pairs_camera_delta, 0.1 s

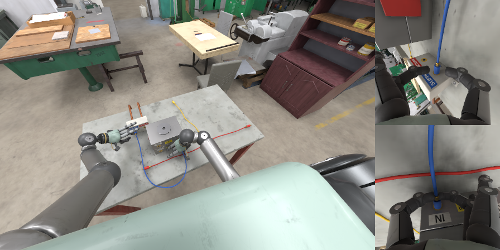R -46 156 818, -19 43 88, -91 25 -32, 3, tips 0 -13 128, 23 86 142, 0 8 129, -23 77 145. L -367 72 824, 61 -2 79, -59 65 48, 28, tips 0 23 129, 23 -102 129, 0 -22 130, -23 -103 129. Base. Camera 776, 0 -58 -82

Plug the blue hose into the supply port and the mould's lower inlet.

R: position x=+2 y=+4 z=-1 grip=-3 thumb thumb_x=+0 thumb_y=+16 thumb_z=-10 index index_x=+0 index_y=+0 index_z=+0 middle middle_x=+0 middle_y=-24 middle_z=-18 ring ring_x=+0 ring_y=+0 ring_z=+0 | L: position x=+0 y=+0 z=+1 rotation rx=+0.0 ry=+0.0 rz=+0.0 grip=-1 thumb thumb_x=+0 thumb_y=+0 thumb_z=+0 index index_x=+0 index_y=+0 index_z=+0 middle middle_x=+0 middle_y=-1 middle_z=+0 ring ring_x=+0 ring_y=+0 ring_z=+0 | base forward=+0 left=+0 turn_left=+0.0
